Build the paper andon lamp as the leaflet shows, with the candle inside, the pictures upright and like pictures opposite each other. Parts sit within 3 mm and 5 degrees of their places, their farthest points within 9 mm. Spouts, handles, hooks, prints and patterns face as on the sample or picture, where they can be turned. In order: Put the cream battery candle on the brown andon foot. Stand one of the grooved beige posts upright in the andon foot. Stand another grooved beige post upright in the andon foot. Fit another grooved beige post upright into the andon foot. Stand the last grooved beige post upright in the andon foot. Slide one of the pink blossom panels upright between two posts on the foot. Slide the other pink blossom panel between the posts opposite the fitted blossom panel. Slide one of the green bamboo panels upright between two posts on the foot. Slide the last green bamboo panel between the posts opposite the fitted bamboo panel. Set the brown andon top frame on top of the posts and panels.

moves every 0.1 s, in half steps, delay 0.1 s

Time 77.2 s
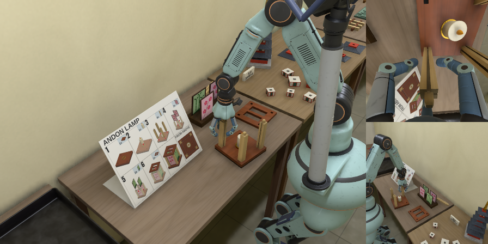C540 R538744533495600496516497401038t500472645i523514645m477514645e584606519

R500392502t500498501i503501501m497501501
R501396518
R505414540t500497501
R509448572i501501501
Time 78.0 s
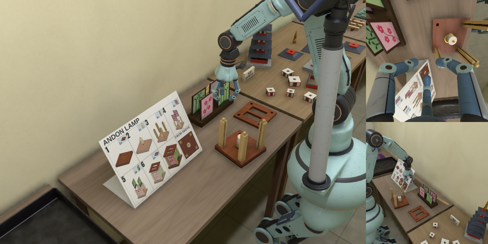C540 R541717557495600495516496401042t500471646i526515647m475514646e597601521

R511530573
R505534542
R501528518
R500516504
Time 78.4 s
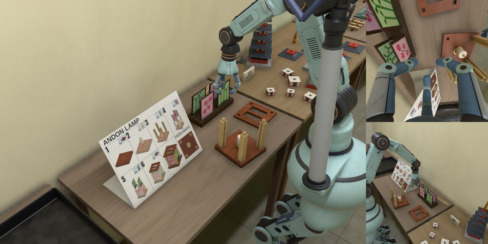C540 R542723570495600495516496401042t500471646i526515647m475514646e593605528

hold
hold
hold
B504503500
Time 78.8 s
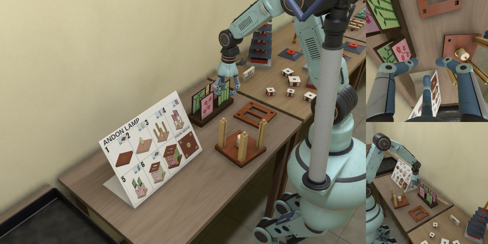C540 R543724571495600495516496401042t500471646i526515647m475514646e593605529

B514509500
B526517500
B534521499
B532520499
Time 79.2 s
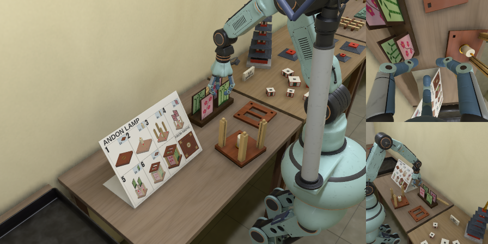C540 R531724572495600496516496401042t500471646i526515647m475514646e582605530

B521513500
hold
hold
hold
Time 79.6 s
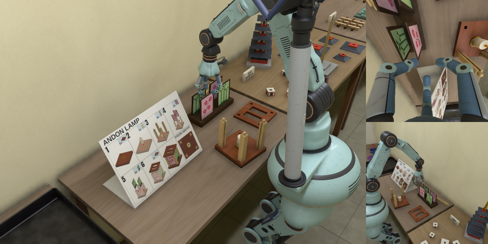C540 R525724573495600496516496401042t500471646i525515647m475514646e575605531

hold
hold
hold
hold
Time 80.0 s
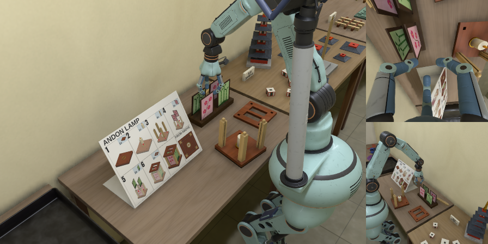C540 R525724573495600496516496401042t500471646i525515647m475514646e576605531

R501500508500508500500
R497502516500516498500
R496504530498530498500
R493506545498542498500
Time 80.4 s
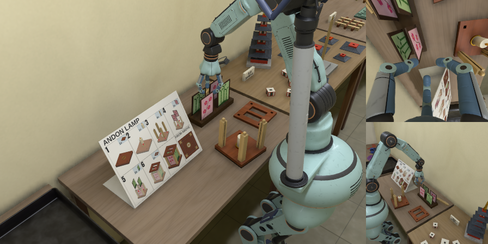C540 R525725577496600495503496400042t500471646i525515647m475514646e575606533

R492508555500552498500
R492508563500562496500
R492508565498566496500
R491508567498564496500
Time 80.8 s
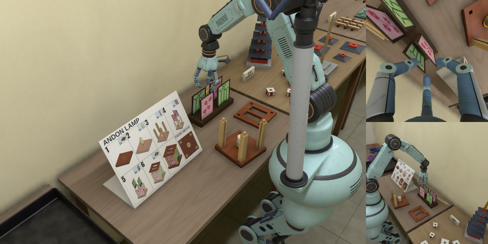C540 R523726590496600496459495409042t500471646i525515647m475514646e571612541

R492508565500562498500
R492508563500564498500
R492508563500564498500
R492508565500564496500
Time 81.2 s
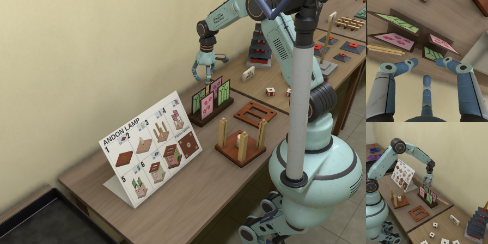C540 R521728605497600497421495439042t500471646i525515647m475514646e568619549

R494508563500564496500
R496508556500562498500
R500508552500562498500
R503508550500564498500
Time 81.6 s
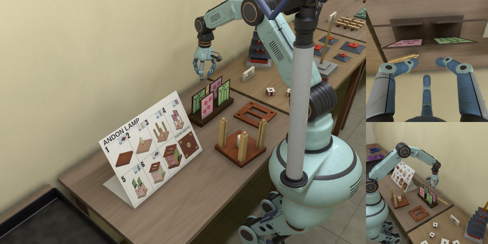C540 R521730618498600497401498483042t500471646i525515647m475514646e566627557

R505508546502564498500
R509508541500564498500
R511508539500564498500
R515508537500564498500
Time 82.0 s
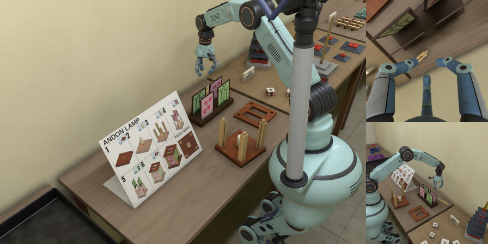C540 R522732627499600498405500532042t500471646i525515647m475514646e566633562

R516508533502562498500
R514508531502562498500
R514508531500564498500
R516508533500566500500
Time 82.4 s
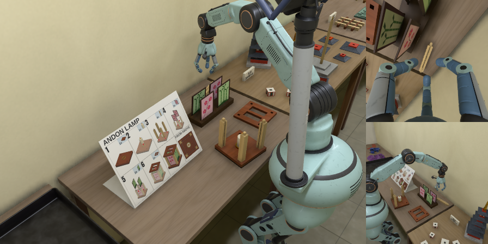C540 R526733634500600498431501573042t500471646i525515647m475514646e567638566

R516512533502566500500
R516514533502564498500
R516528533500564498500
R516544531500562500500
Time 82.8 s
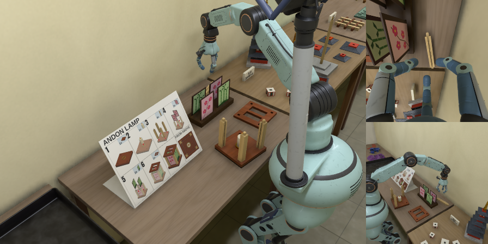C540 R529737642500600499475501597042t500471646i525515647m475514646e568644571

R512572523502544500500
R507596514502526500500
R502594506502512500500
R500570502
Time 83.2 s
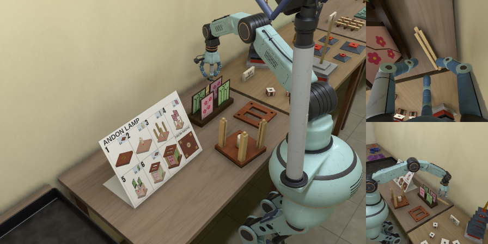C540 R531756645500600500498500600042t500471646i525515647m475514646e567656576

R500544500
R500528498
R500512500
hold
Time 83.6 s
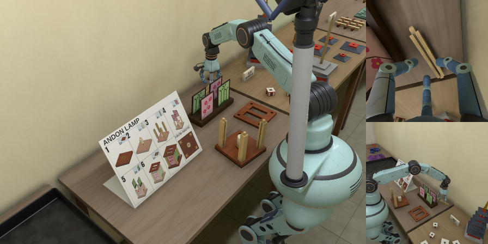C540 R531762645500600500498500600042t500471646i525515647m475514646e567660577

hold
hold
hold
R498510498
R496522498
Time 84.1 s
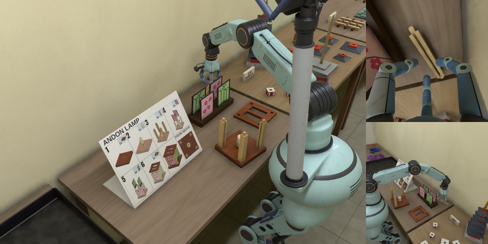C540 R531763645500600500498500600042t500471646i525515647m475514646e566660577

R496530500
R496532500500498500500
R494530502
R492526505500500500500
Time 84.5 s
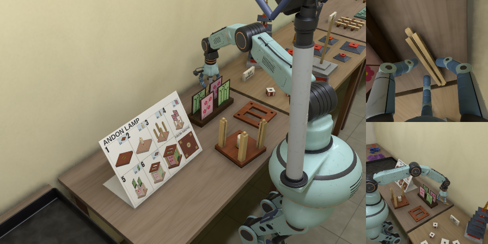C540 R530770645500600500497500600042t500471646i525515647m475514646e566665578

R483516509
R473506512
R471500514
R475494514
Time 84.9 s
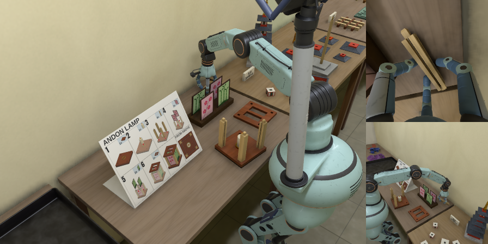C540 R525772648501600500497500600042t500471646i525515647m475514646e564674579

R487482509
R498472502
R502470500
R500474500
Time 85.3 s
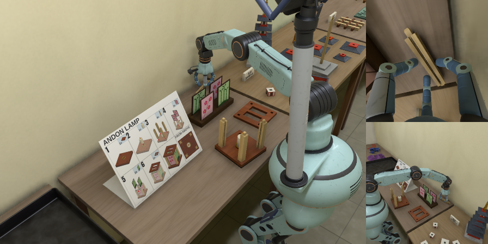C540 R523767649500600500497500600042t500471646i525515647m475514646e563673579

R500486500
hold
hold
R504490504500494500500t500493500i505503500m494504500
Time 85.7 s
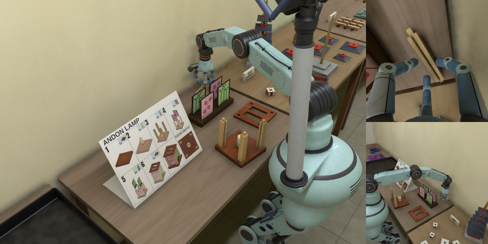C540 R523765649500600500497500600042t500471646i525515647m475514646e564671578

R509476507500484500500t500482500i516509500m484510500
R515456513502472502500t500477500i521512500m479512500
R519444515504460502500
R519434515504450502500t500491500m491505500
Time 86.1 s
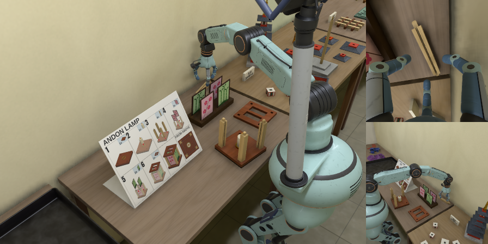C540 R527756652499600502476498597085t500449647i544525647m456525647e566665578

R515438511502442500500
R506448502502438498500
R495466490502438498500
R487486479500438498500
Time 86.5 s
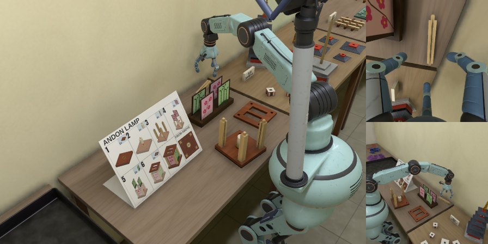C540 R528745652499600503436497576092t500446647i547527647m453527647e567657577

R484504469498440498500
R494518466498440498500
R506526468500438498500
R522534470500438498500
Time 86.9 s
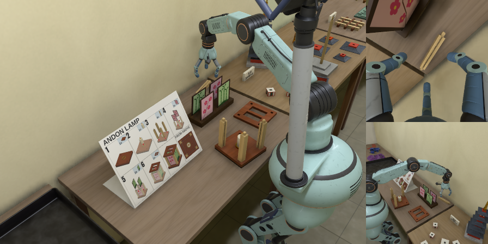C540 R527748645499600502408499539092t500446647i547527647m453527647e566652574

R530538474498442498500
R533534478498454498500
R529530482498464498500
R519518491500476498500
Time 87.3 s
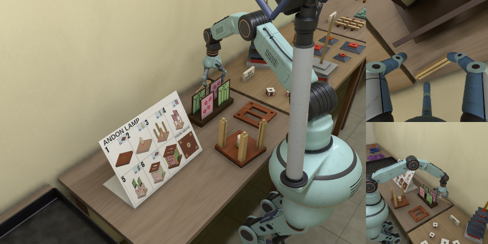C540 R533756640500600500400500503092t500446647i547527647m453527647e568649574

R512510495500488500500
R506504498500496500500
hold
hold
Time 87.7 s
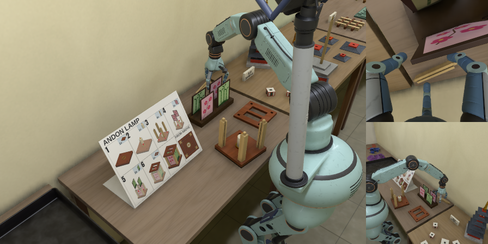C540 R535757639500600500400500497092t500446647i547527647m453527647e568648573

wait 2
R500502506502506500500t500512500i490494500m510494500
R499504512504514498500
R496508524508528495500t500512500i490494500m510494500
R492510535510542495500t500512500i490494500m511494500
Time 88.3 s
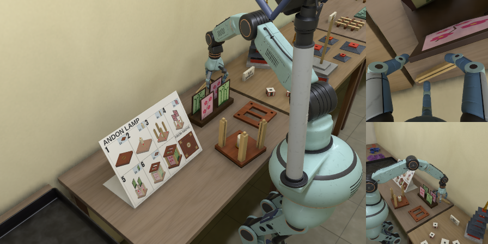C540 R535757641502600502400501505073t500456647i539522647m461522647e568651574

R491514541514550497500t500512500i489494500m511494500
R491514549518558497500t500510500i489494500m510494500
R489516551520560499500t500504499i495497499m504498499
R489516549522560500500t500503500i496498500m504498500
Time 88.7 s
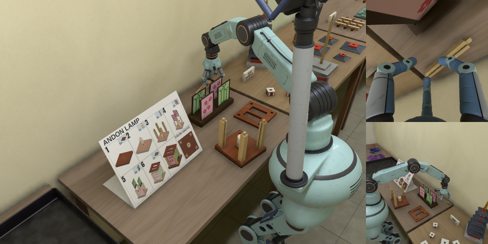C540 R533760651507599511410501544046t500470647i527516647m473516647e565660577

R489516549522560502500t500504499i496498499m504498499
R491516549522558504500t500501500i499499500m502499500
R495528538518546505500t500503499i496497499m504498499
R496538526514532503500t500499500i501500500m499500500
